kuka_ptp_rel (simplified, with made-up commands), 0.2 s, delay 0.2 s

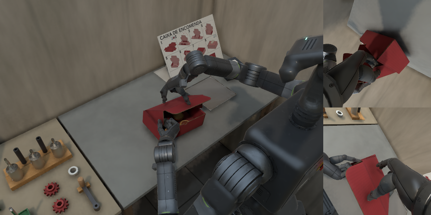R joints 70 13 -60 96 52 -96 40, 468 27 1044, -16 -9 -98, 87 47 -18, 96, tips 13 -10 123, 24 101 126, 6 100 126, -10 41 65, -21 39 59. L joints 3 33 -22 123 48 -34 -125, 464 114 976, 99 -17 0, 15 90 42, 0, tips 15 -44 121, 23 -58 125, 6 -54 124, -10 -43 56, -22 -42 51. Torso joints 351. Base. Camera -142 593 1838, 55 -44 -71, -62 -78 0

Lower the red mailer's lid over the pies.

R: PTP_REL {A1 -1.23, A2 1.30, A3 -0.40, A4 2.35, A5 -2.40, A6 1.94, A7 0.56}
R: GRIP(30.0)
R: SET_thumb({thumb_x 0.2, thumb_y 8.7, thumb_z -3.0})
R: SET_index({index_x 0.2, index_y -5.4, index_z -1.8})
R: SET_middle({middle_x 0.0, middle_y -5.0, middle_z -0.4})
R: SET_ring({ring_x 0.0, ring_y 0.0, ring_z -1.3})
R: SET_little({little_x 0.5, little_y 0.3, little_z -1.6})
L: GRIP(0.2)
